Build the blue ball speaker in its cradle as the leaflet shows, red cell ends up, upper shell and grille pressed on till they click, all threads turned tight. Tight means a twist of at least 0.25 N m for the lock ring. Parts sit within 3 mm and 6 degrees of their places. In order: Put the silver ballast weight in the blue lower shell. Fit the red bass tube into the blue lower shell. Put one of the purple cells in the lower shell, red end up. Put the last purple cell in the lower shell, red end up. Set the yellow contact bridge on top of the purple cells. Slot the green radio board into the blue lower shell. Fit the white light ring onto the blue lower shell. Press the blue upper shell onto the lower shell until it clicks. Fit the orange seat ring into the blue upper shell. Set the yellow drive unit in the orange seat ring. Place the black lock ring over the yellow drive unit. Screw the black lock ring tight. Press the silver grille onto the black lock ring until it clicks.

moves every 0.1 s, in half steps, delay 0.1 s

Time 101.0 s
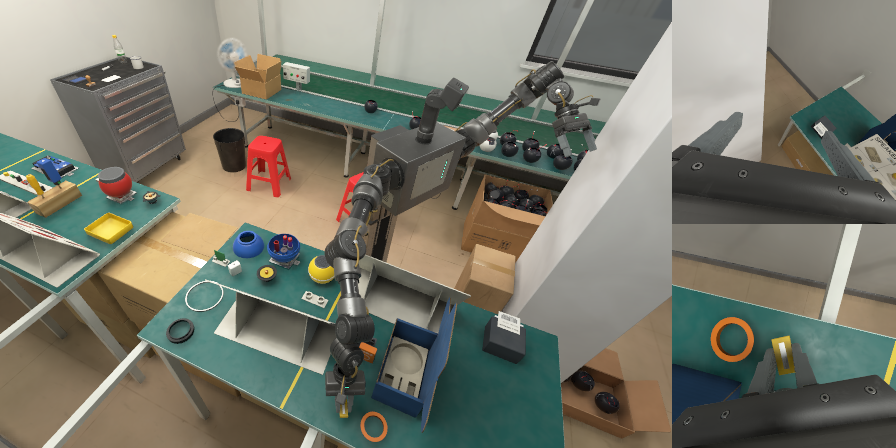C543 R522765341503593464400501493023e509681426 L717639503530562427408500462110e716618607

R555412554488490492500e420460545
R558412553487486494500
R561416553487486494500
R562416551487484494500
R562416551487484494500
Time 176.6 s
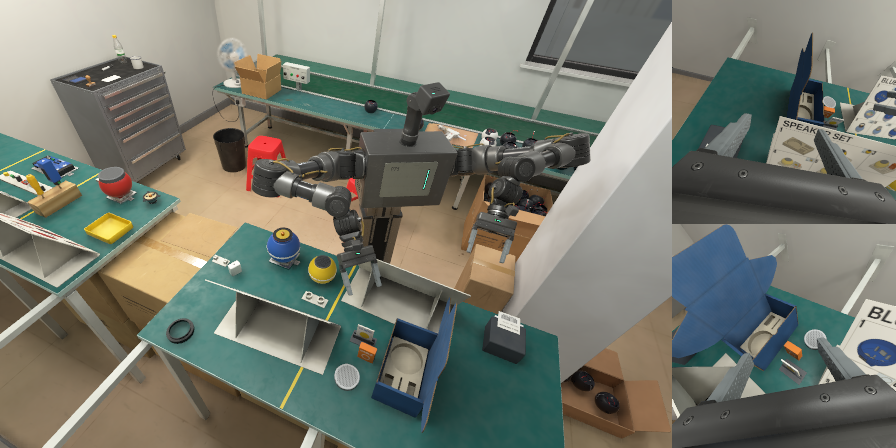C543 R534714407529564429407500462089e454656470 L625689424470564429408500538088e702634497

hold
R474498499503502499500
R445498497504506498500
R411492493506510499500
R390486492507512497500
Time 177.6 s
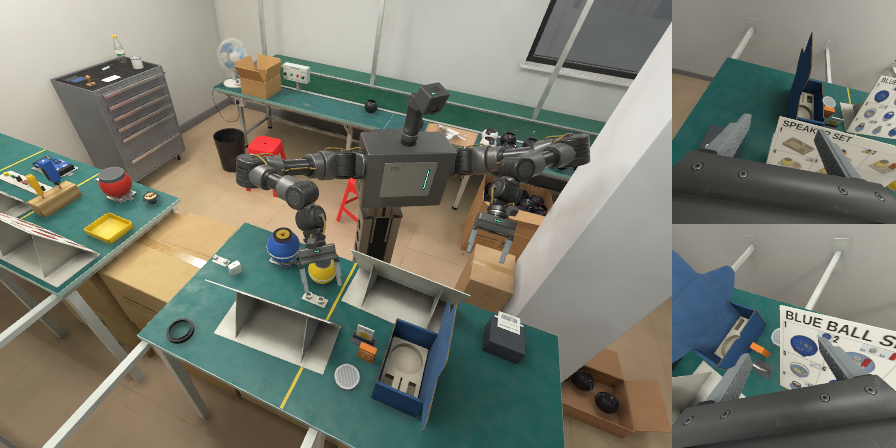C543 R492709404520569430403506478094e434664491 L625689424470564429408500539088e702634497

R377484490504518498503
R376486492504520498500
R377488490504520498500
R379490491503520499500
R377492490502520501505
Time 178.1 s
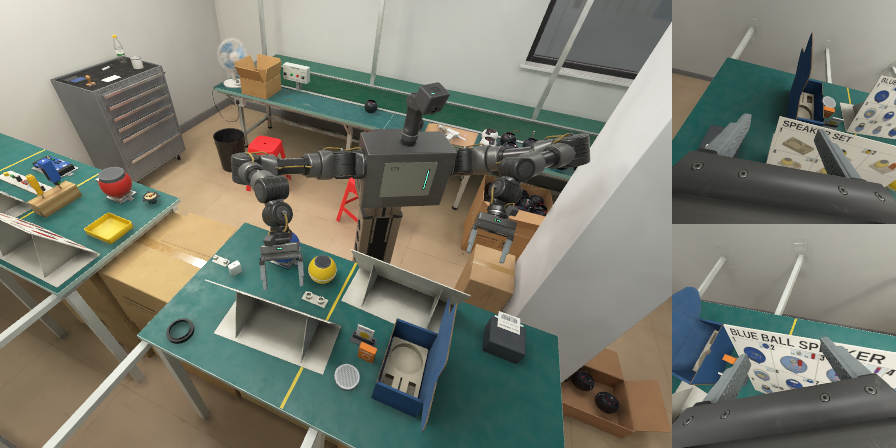C543 R462706401510571430401508494102e428670502 L625689424470564429408500539088e702634497

R377494493502522501500
R375498493500522500503
R375502493500522500500e493504517
R374506495500522500503
R378508496500522500500
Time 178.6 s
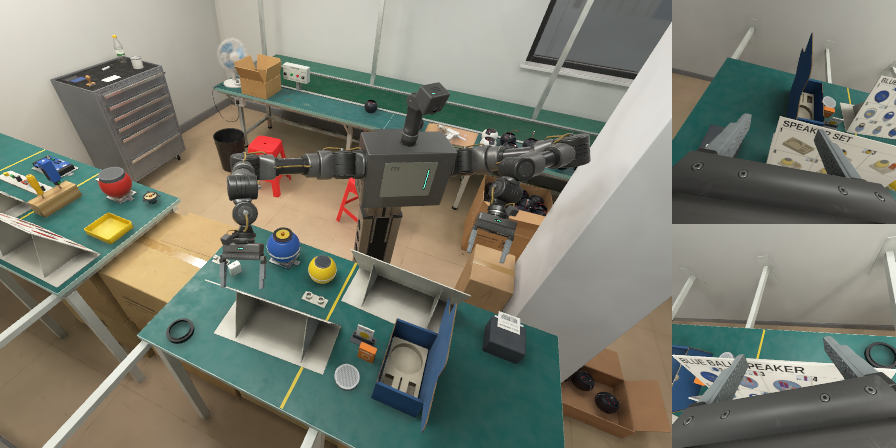C543 R432706399498571430401509512108e426672506 L625689424470564429408500539088e702634497

R379516498499522502500
R377522497499520502500 L500500500
R379528498498520503500
R382538501499520504500
R385546503499522504500
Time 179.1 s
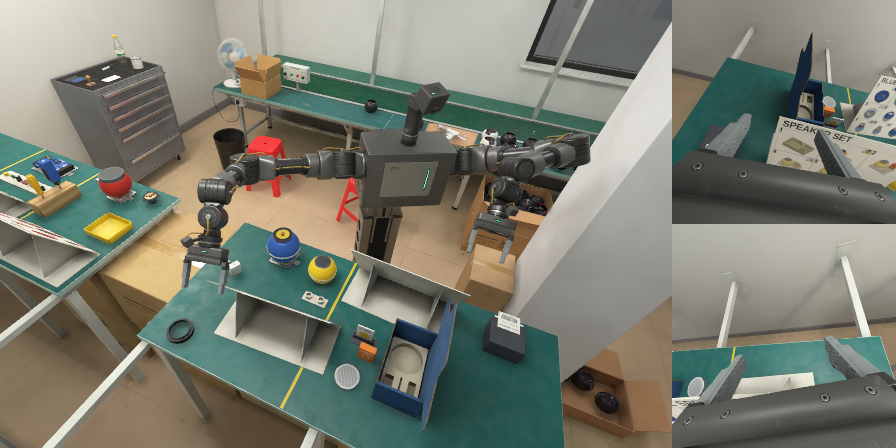C543 R405712399487571431404508526108e426674506 L625689424470564429408500539088e701634497

R393558506498520503500
R401568508497520505500
R414582510497518505500
R426592513498518506500
R444604516497516508500
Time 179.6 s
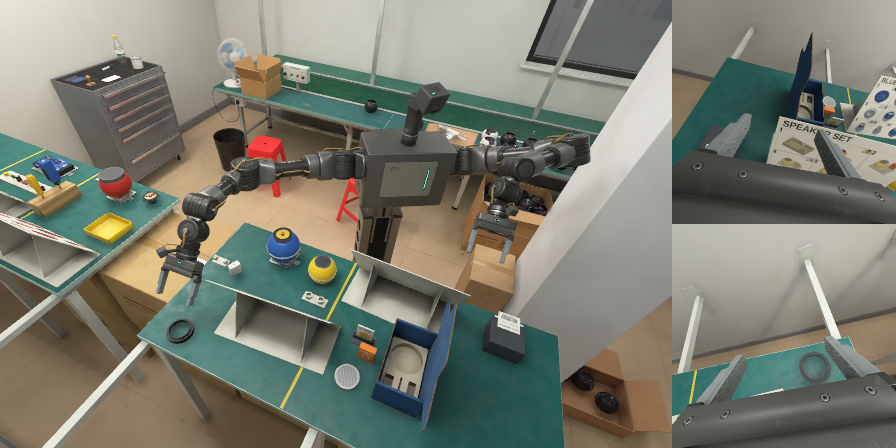C543 R381732402473569433410505542108e426679504 L625689424470564429408500538088e701634497

R460610517497516508500
R481616518496514507500e498528503 Le502500501
R492618519496514507500e504530498
R506612516496512507500e505532496
R514604514497510508500
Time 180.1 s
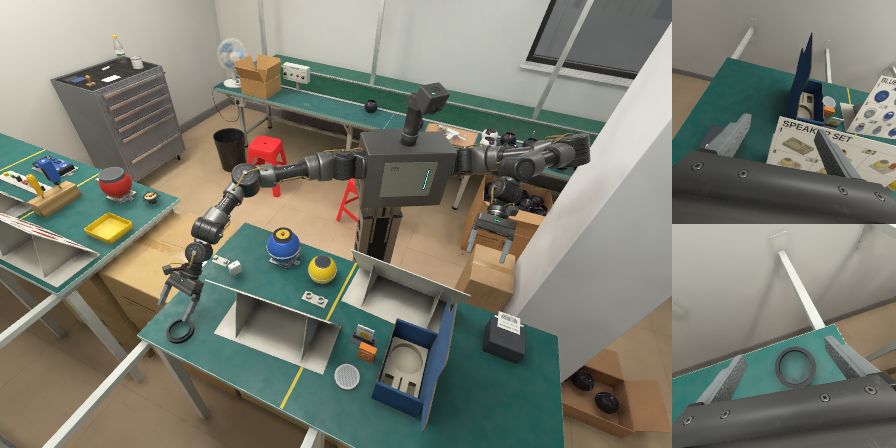C543 R376757406462566435415502552108e426687504 L625689424470564429408500538088e701634497

R514576507498506506500
R509550504
R504522501499502502500
R504508501
hold
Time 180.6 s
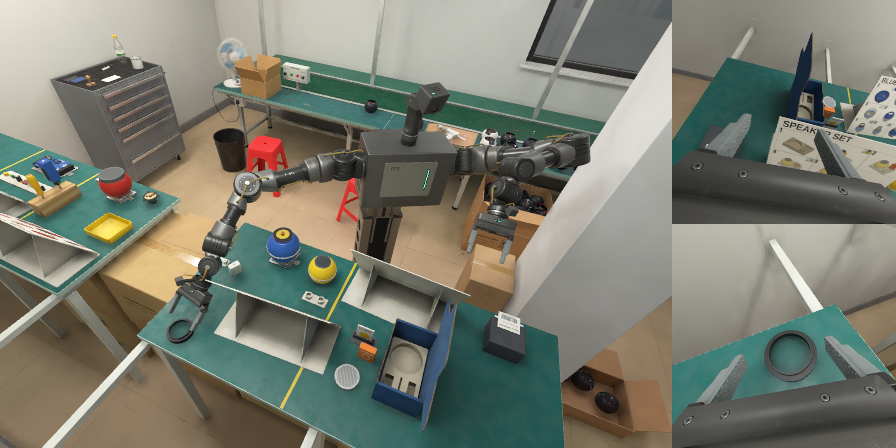C543 R378768407458564436416500555108e427691501 L625689424470564429408500539088e701633497

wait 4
R501498498
hold
hold
hold
R494512498
R489524498
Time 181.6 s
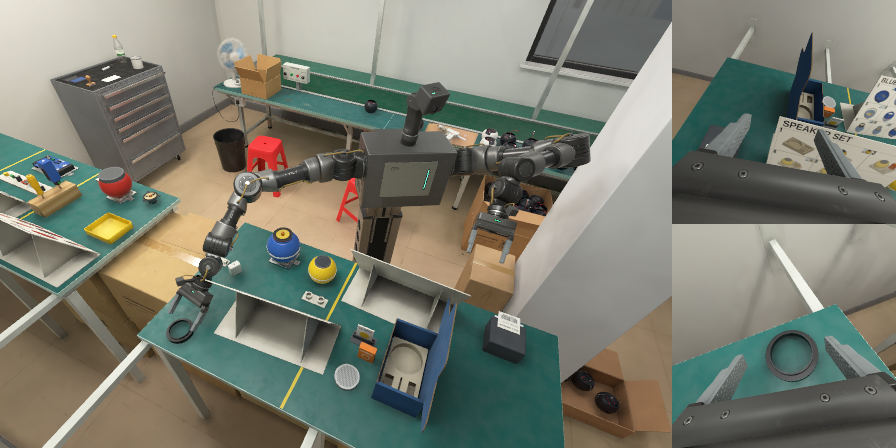C543 R378769406458564436416500555108e428691501 L625689424470564429408500539088e701633497

R487532494
R488534492500500500497
R491534489
R492530490
R492526490
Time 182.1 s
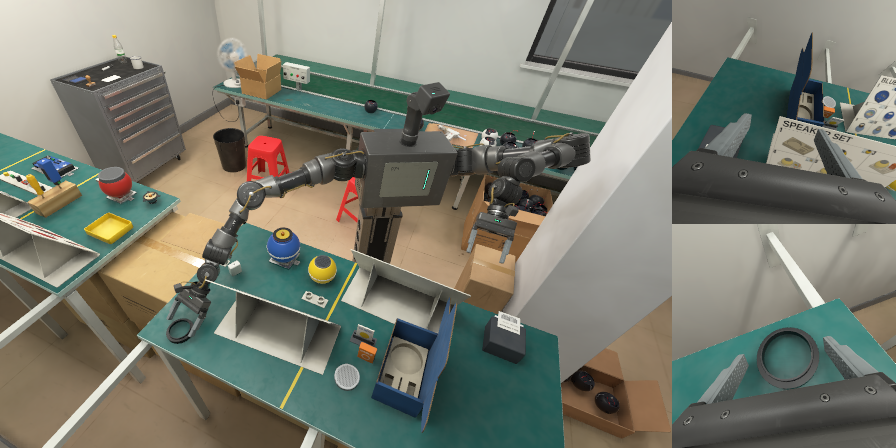C543 R375777404458564436416500554105e432697494 L625689424470564429408500538088e701633497

R494522491
hold
R498504499
hold
R502500501500500500460
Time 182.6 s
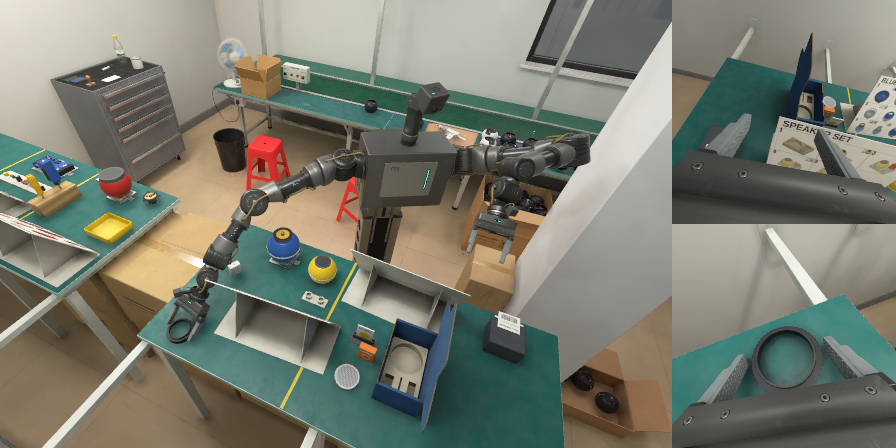C543 R374780403458564436416500555105e434700491 L625689424470564429408500538088e701633497

R500498500500500500460
R500500500500500500460
R500500500
R502500501500500500460
R500500500500500500490
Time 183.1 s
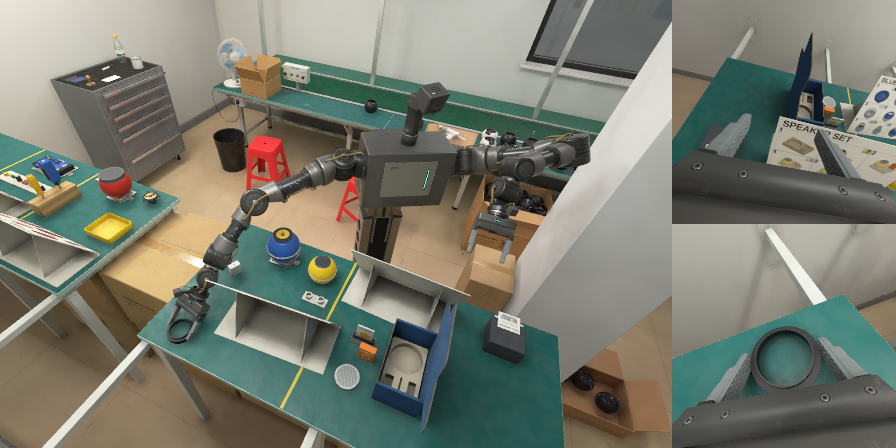C543 R374780403458564436416500554091e434700491 L625689424470564429408500539088e701633497

R500492500500500500490
R500478500500500500490
R500462500
R502448501
R502450501
R500460500
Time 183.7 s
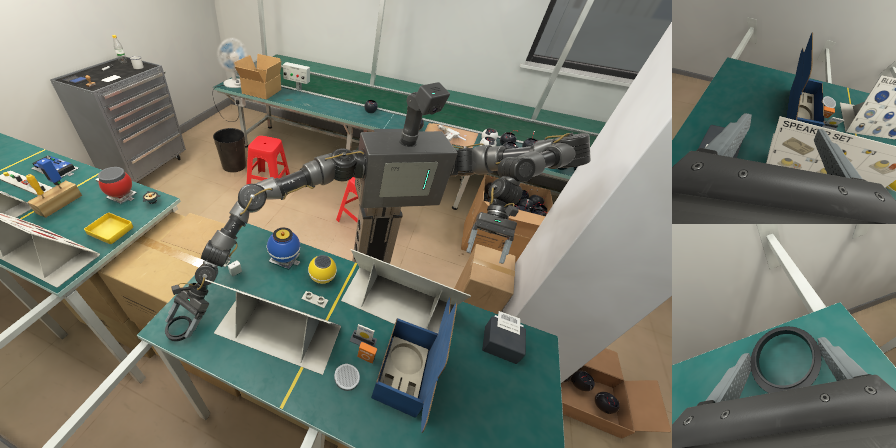C543 R374771403458564436416500555091e431694495 L625689424470564429408500538088e701633497

R500478500
hold
hold
hold
hold
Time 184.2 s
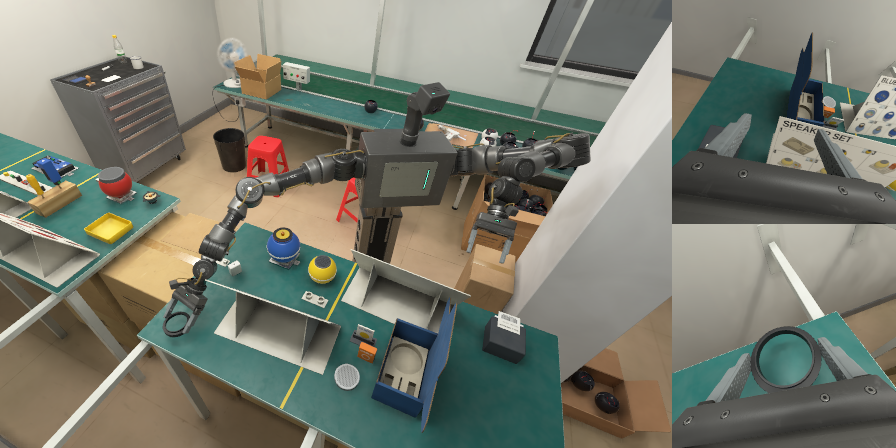C543 R374768403458564436416500554091e430693496 L625689424470564429408500539088e701633497

hold
B500500496
B500500487
B500500476
R496500502 B500500467
R495500504 L494498501 B500500458
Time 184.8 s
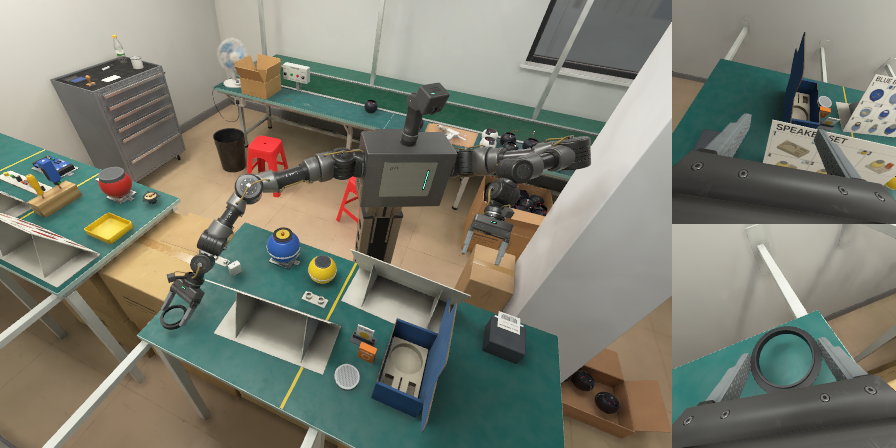C543 R365768415454564438420500559091e426693505 L617689421466564431410500544088e697633490

B500500449
R499500504 B500500441
B500500436
L499500502 B500500430
R499500502 B500500425
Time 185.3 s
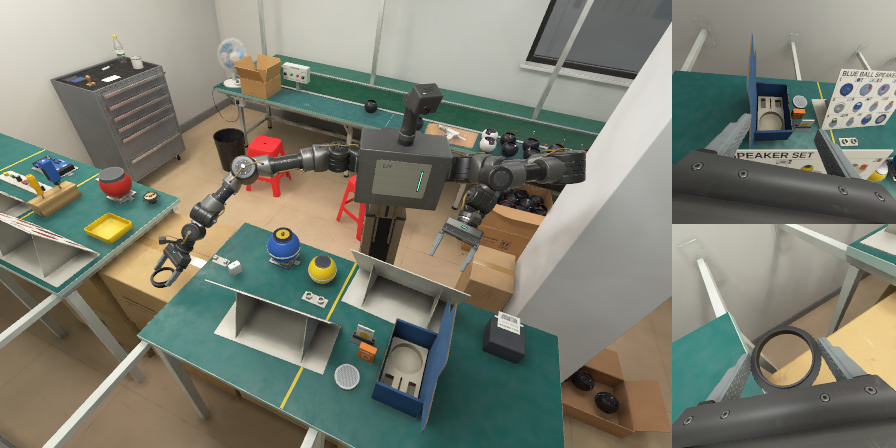C543 R338768465442564450434500575091e417693540 L585689416452564440422500562088e678633465

B500500421
B500500418
R501498503 L500500500 B500500416
B500500414
B500500416
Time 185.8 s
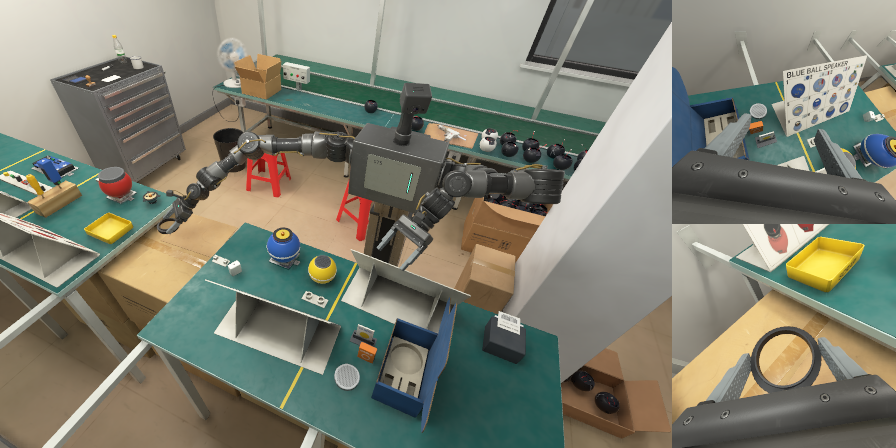C543 R320768541430564469460500591091e418693588 L541689421436564457444500583088e645633440

B500500418
B500500422
B500500425
B500500431
R501498498 B500500437
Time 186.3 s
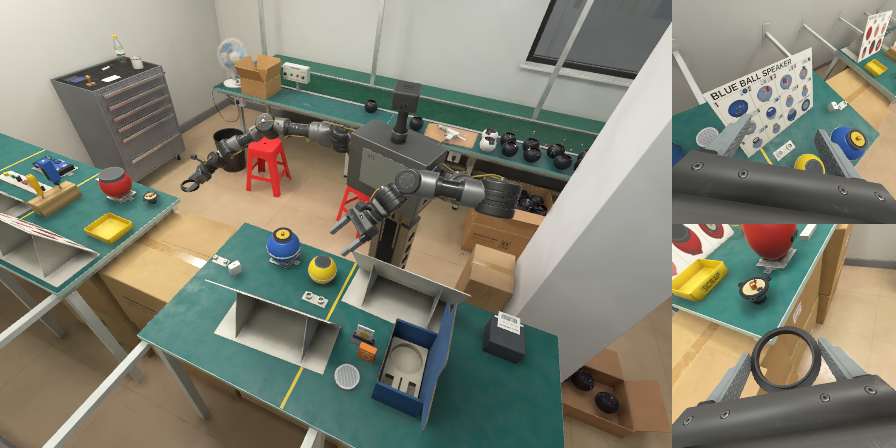C543 R324768614424564490487500599091e431693632 L503689437427564476469500595088e608633426

B500500445
R501498496 B500500452
L504500498 B500500461
B500500470
R501498496 B500500480
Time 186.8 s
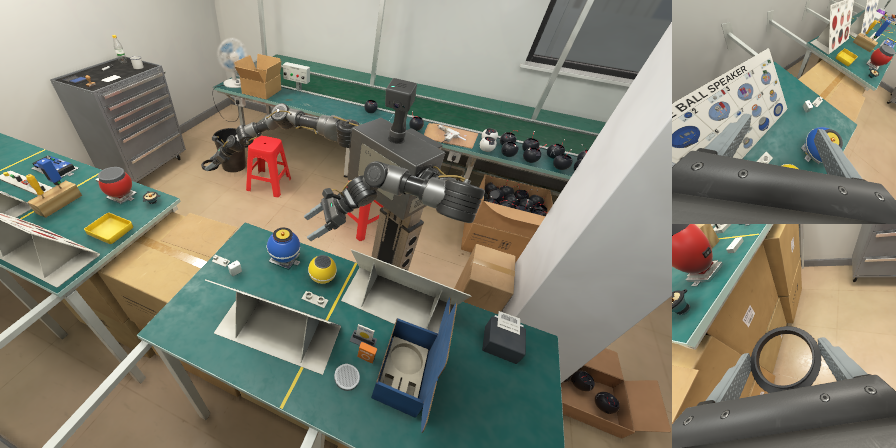C543 R337768656423564503504500600091e445693655 L483689451424564489486500599088e586633423

R501498496 L502500497 B500500489
R499498494 L502500497
L502500497
hold
hold
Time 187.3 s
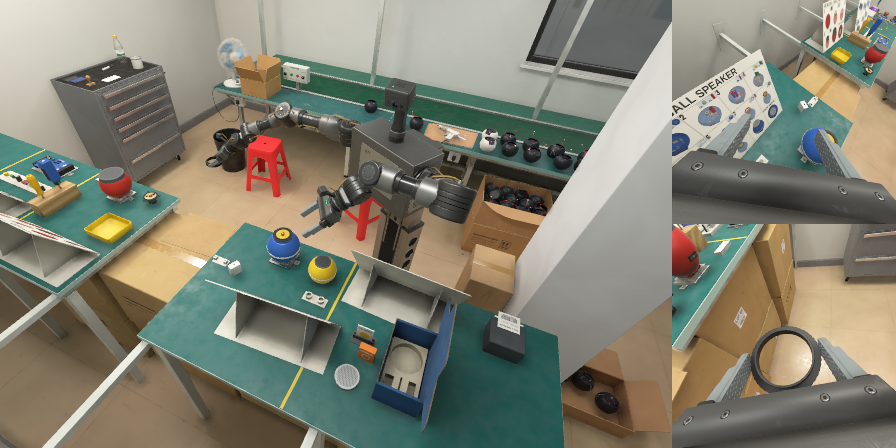C543 R338768658423564504505500600091e446693657 L482689452424564490487500599088e583634422

hold
R512498479500498500500
R527494453501494498500
R541488424502490497500
R552484407502488497500
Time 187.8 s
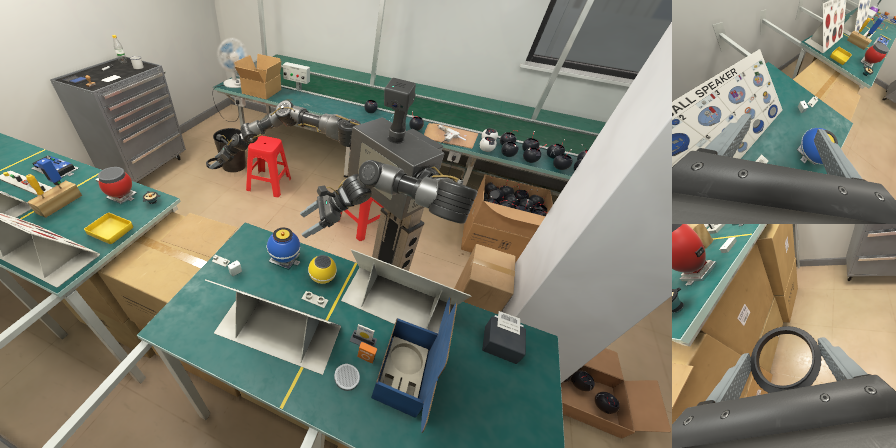C543 R342767650424565502502499600091e448690660 L482689452424564490487500599088e583634422

R557482396502486497500
R558482395502484497500
R557480396501482498500
R560478396501480498500
R560474396501478498500
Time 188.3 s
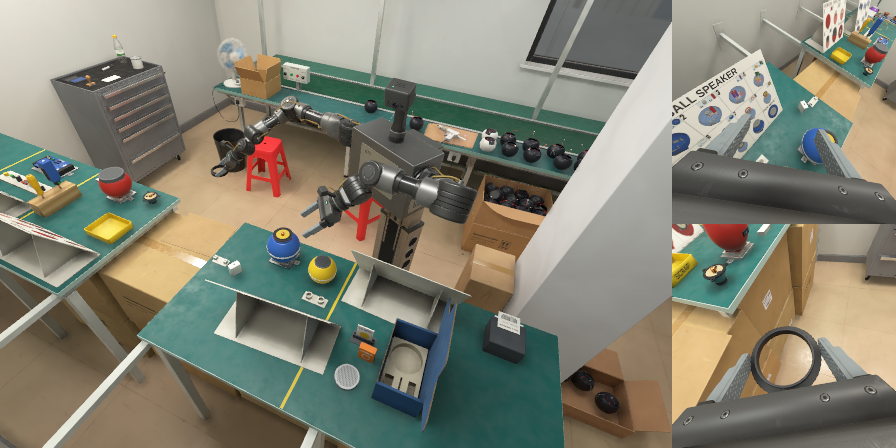C543 R356763625425566493488497599091e453688666 L482689452424564490487500599088e583634422

R562474397502478497500
R560474399502476497500
R563472398501476498500
R563470398499474497500e491488492
R565468399499474497500e489484488
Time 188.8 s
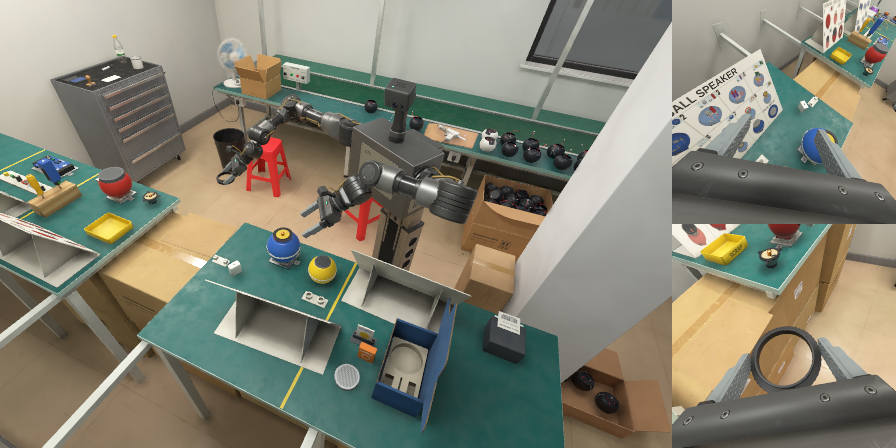C543 R372756601429567480469496595091e453686666 L482689452424564490487500599088e583634422

R564466401501474498500
R567466403500474500500
R568464401500472500500
R569464404500472500500
R569464404501472498500
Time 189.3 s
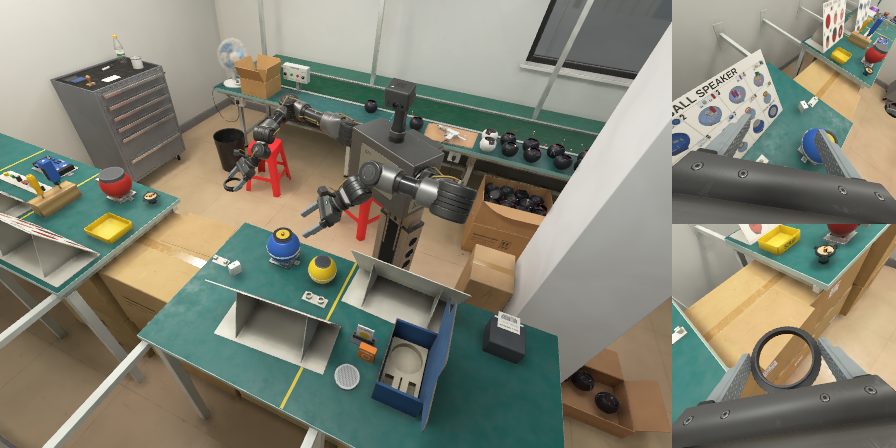C543 R388747577435568465449495586091e449683661 L482689452424564490487500599088e583634422

R570466405499472497500
R572464404498472499500e473474458
R572464406500472500500
R574464407500472500500
R577466407498470499500
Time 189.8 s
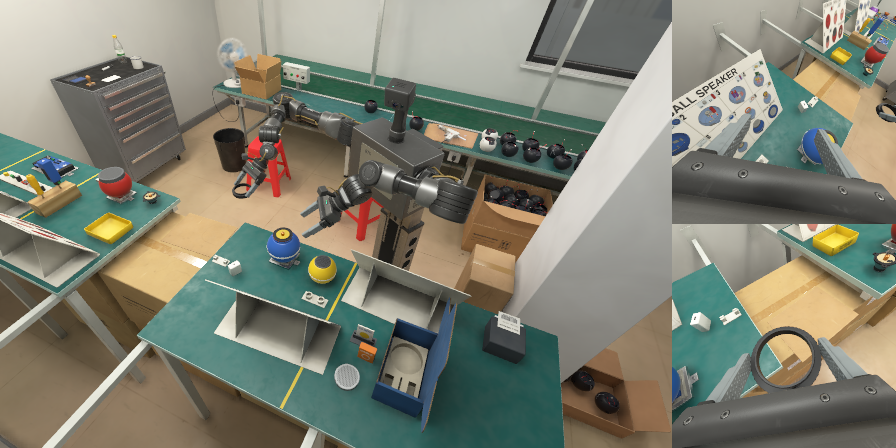C543 R408738552447568449428496570091e442677650 L482689452424564490487500599088e583633422

R575468408498472499500
R577470410498472499500e471472432
R577472410497472501500e472468426
R581476407497472501500e475470423
R581480407497474501500e476474414
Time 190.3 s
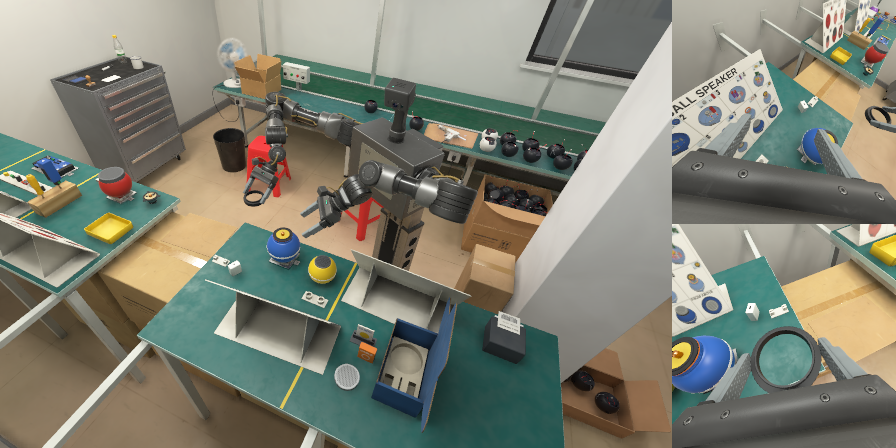C543 R425732532459567438415497553091e435671634 L482689452424564490487500599088e583633422

R582484406498474499500e478478411
R580492409498476499500e481484406
R580498409497476498500e486488406
R578508408496476499500
R577518410496478499500
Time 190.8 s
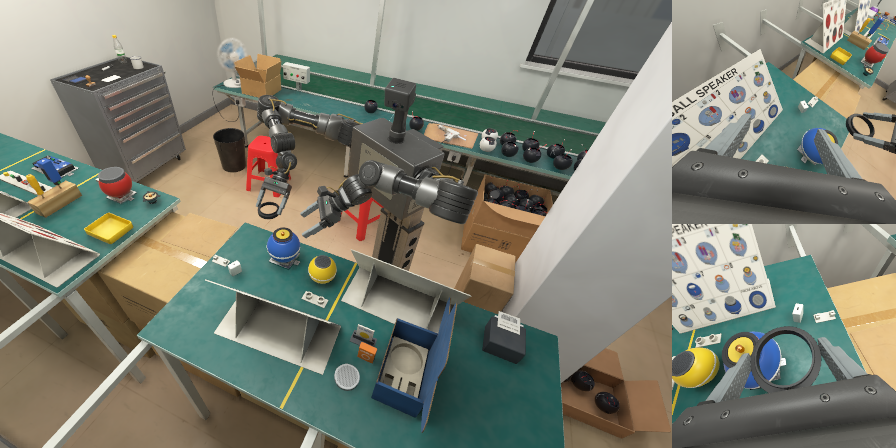C543 R444731510473566430406498535091e431667610 L482689452424564490487500599088e583633422

R570526417496480499500
R559532426497484498500
R541530446497488498500
R526524469498492499500e499524468
R511512488e501508488
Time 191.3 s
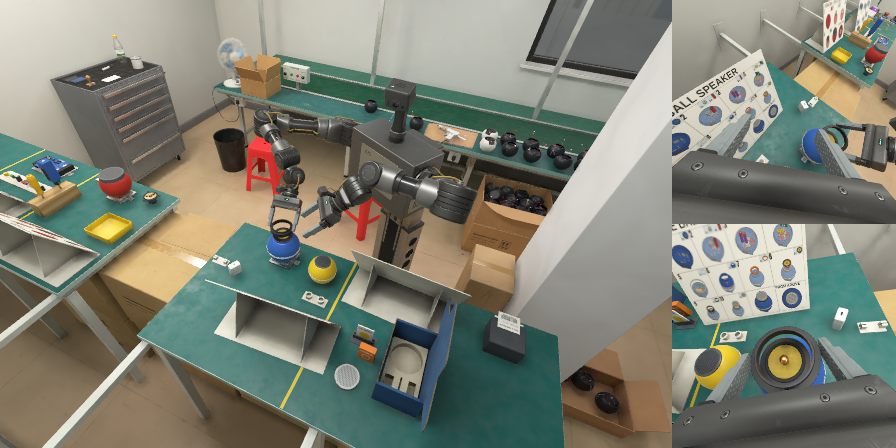C543 R457737494482565426403500523091e430674593 L482689452424564490487500599088e583633422

hold
hold
R500498500
hold
R500502500
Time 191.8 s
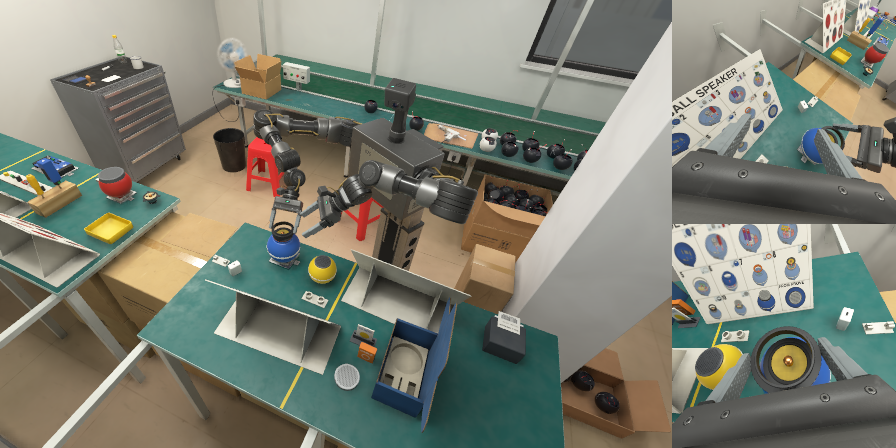C543 R458738493483565426403500522091e430674593 L482689452424564490487500599088e583634422

R499508502
R497512501498500499500
R497512501
R497510501
R500508500499500502500
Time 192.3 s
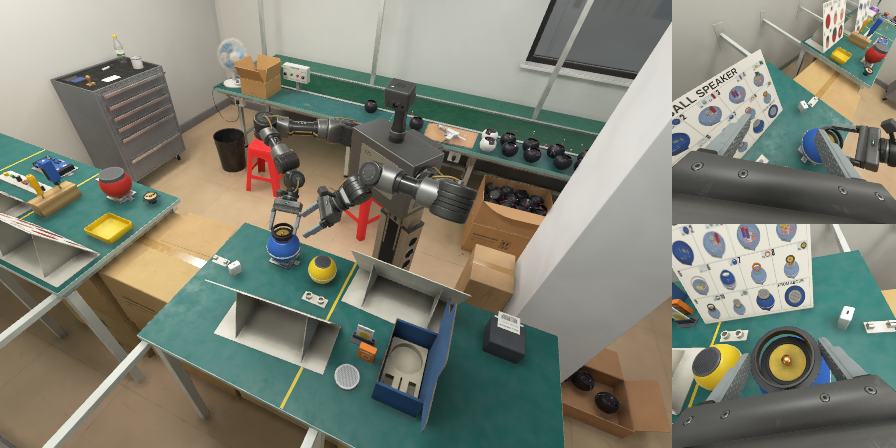C543 R457740494483564425403500522091e430677594 L482689452424564490487500599088e583634422

R500508500
R503510499
R500510500
R500510500
R500506500
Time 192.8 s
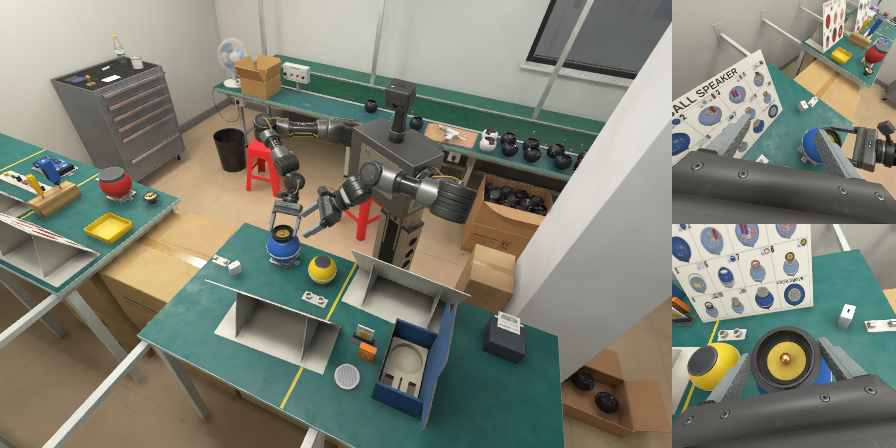C543 R457743494483564425403500522091e430679594 L482689452424564490487500599088e583634422

hold
hold
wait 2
R500500500501500498513
hold
hold
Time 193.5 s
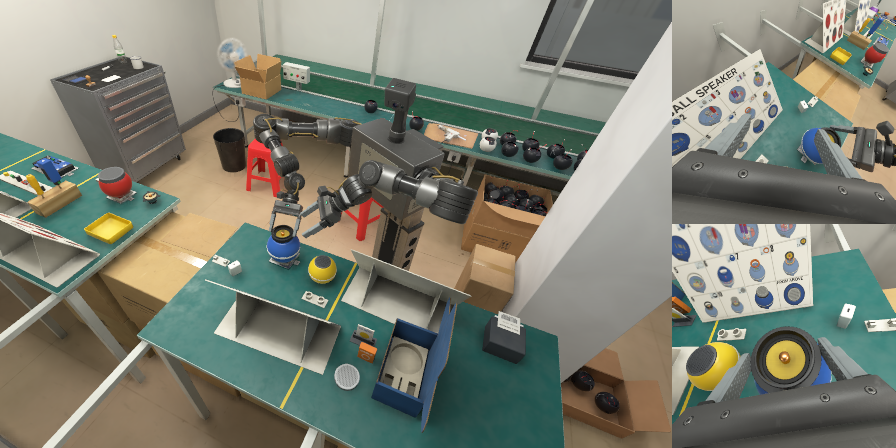C543 R457743494483564425403500522102e430680594 L482689452424564490487500599088e583634422

hold
hold
R502500501506500499500
R502500501515500496500
R503502499526498493500
R502502501534500492500
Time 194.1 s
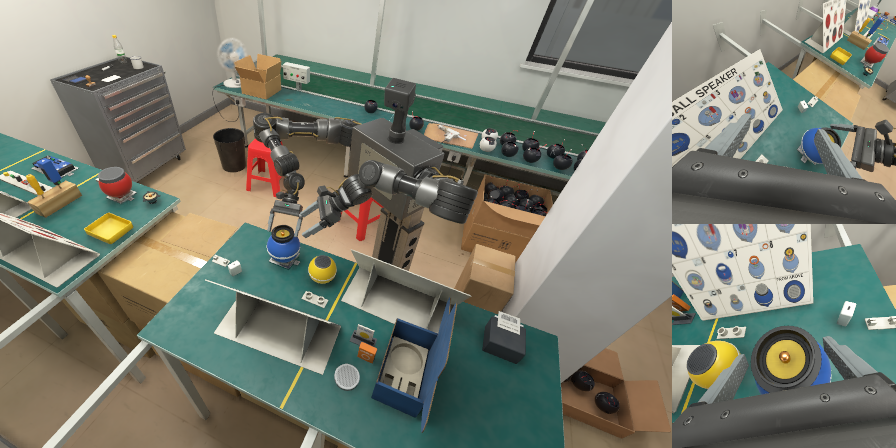C543 R457743494484569429403501522104e431674589 L482689452424564490487500599088e583634422

R502502501539500492500
R501502503540500493500
R499502504540500493500
R499502504540500491500
R499502504540500491500
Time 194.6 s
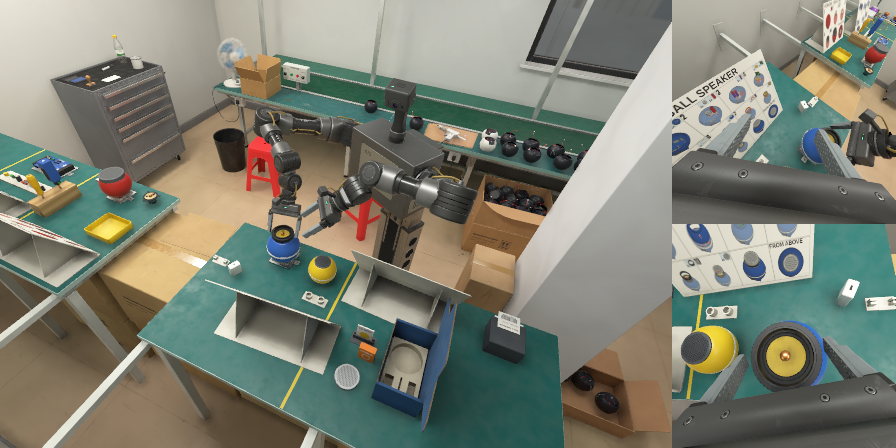C543 R457744494489588454402500522104e436662575 L482689452424564490487500599088e583634422

R501504503540500491500
R502504501539500492500e536472432
R502502501537500491500
R501502503536500493500
R502502504532500492500
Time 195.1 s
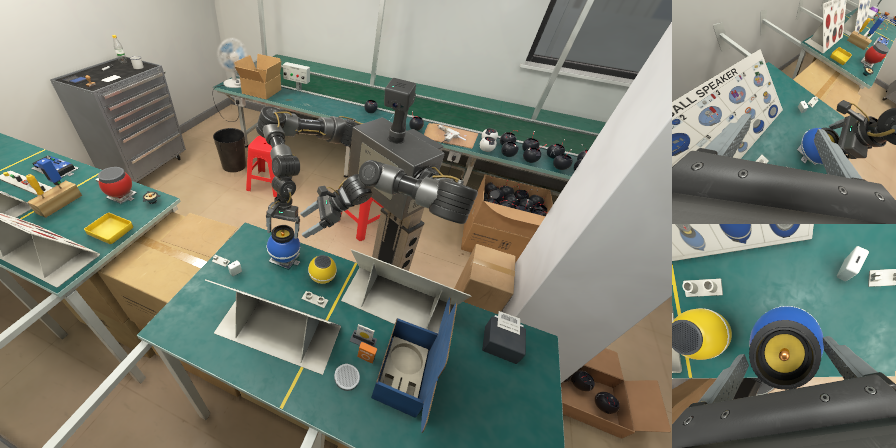C543 R457744495497599485402500522104e445656560 L482689452424564490487500599088e583633422

R501500503522500496500
R501500503514500497500
hold
R502500501503500499500
hold
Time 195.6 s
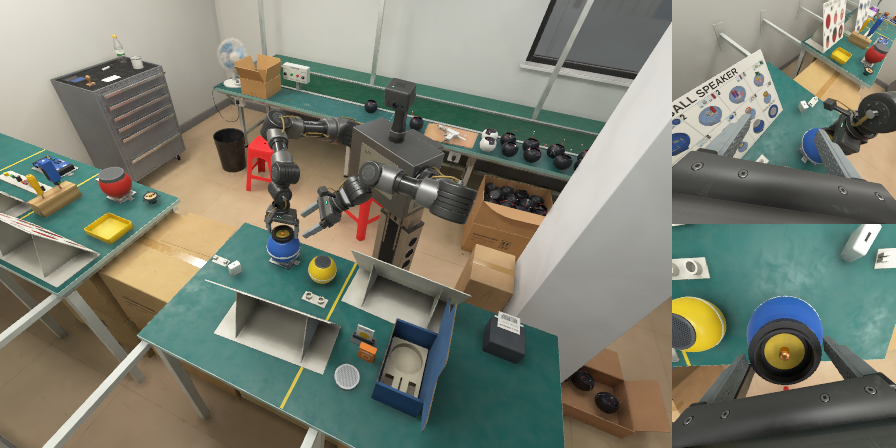C543 R458745495500600499402500522104e449656553 L482689452424564490487500599088e583633422

R500500500500500500460
R498500499500500500460
R500500500500500500460
R500500500500500500460
R502500501500500500490
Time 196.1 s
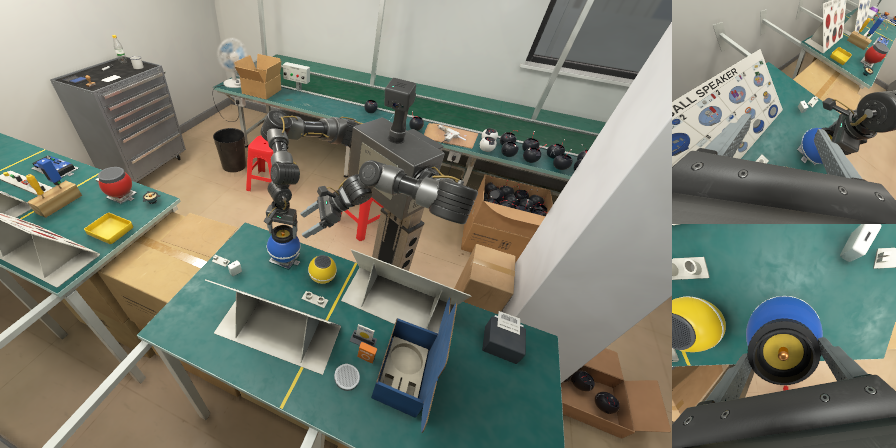C543 R457745495500600500402500522091e449656553 L482689452424564490487500599088e583633422

R502500501500500500490
R502500501500500500490
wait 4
R500502500500544500500e504494498
R500504500500588500500
R502504501500614500500e502500497
R502504501500618500500e502500497
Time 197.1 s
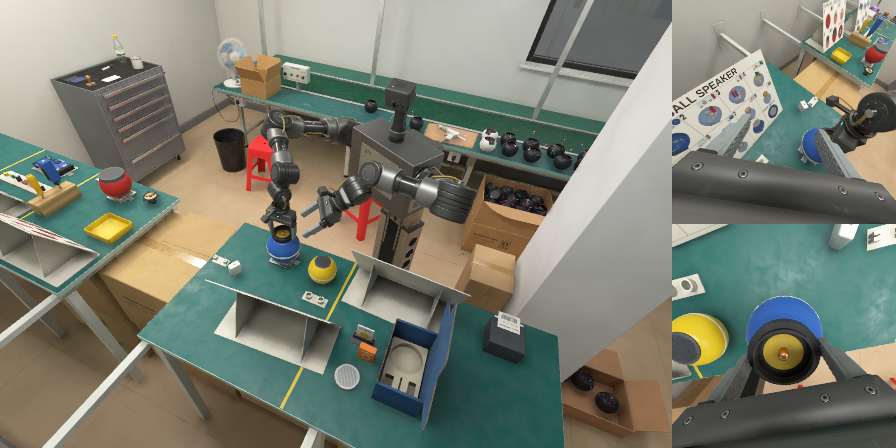C543 R457745495500600499422500563091e449656553 L482689452424564490487500599088e583634422

R502504501501620498500e504494498
R503504499501618498500
R503504499501618498500e499506497
R503504499500618500500e502500497
R503504499500620500500
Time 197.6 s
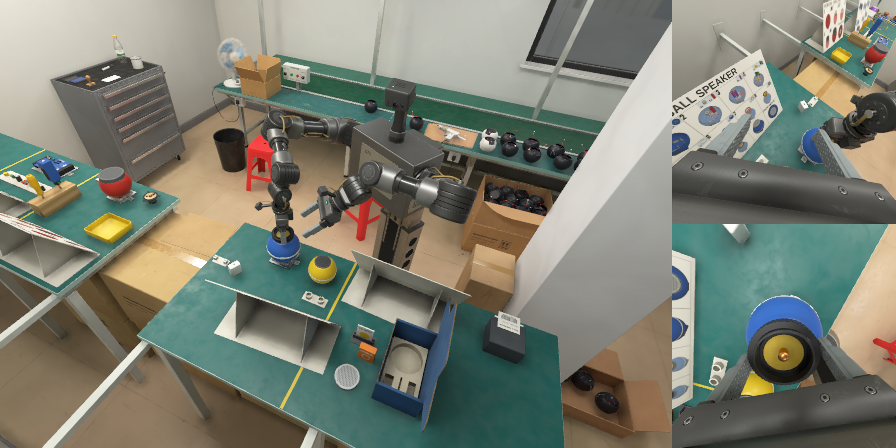C543 R457745495500600500500500600091e449655553 L482689452424564490487500599088e583634422

R503504499501620498500e501500498
R501504498501618498500
R500504500501616498500e503494499
R503504499500618500500
R503504499500618500500e501500498
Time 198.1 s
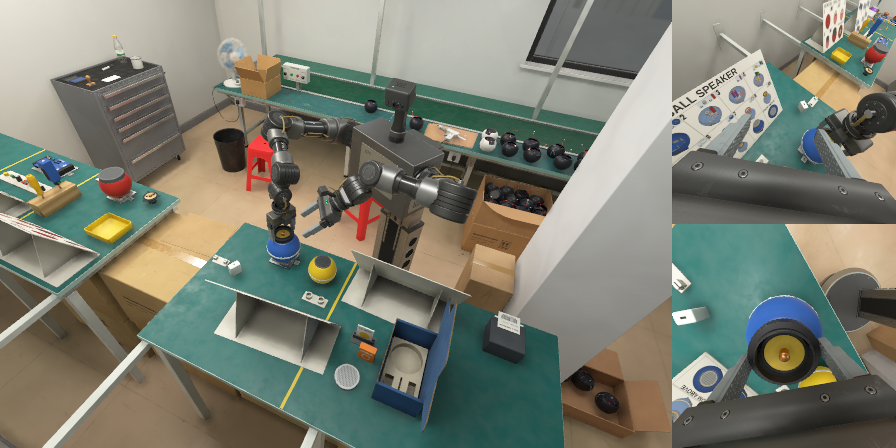C543 R457745495499600500589501546091e449655553 L482689452424564490487500599088e583634422

R501504498501618498500e499506497
R501504498499616497500e498506499
R501504498498618499500e500500500
R501504498498612499513
R501502498501576498500
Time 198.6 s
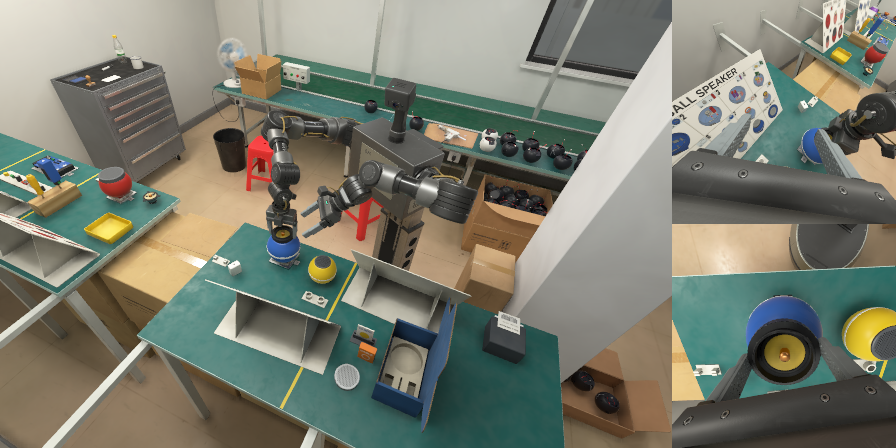C543 R457745495499600500592501460091e449656553 L482689452424564490487500599088e583634422

R501502498501526498500
R500498500500462500500
R502498501498412499500e507480500
R501498503498386499500
R499498502500380500500
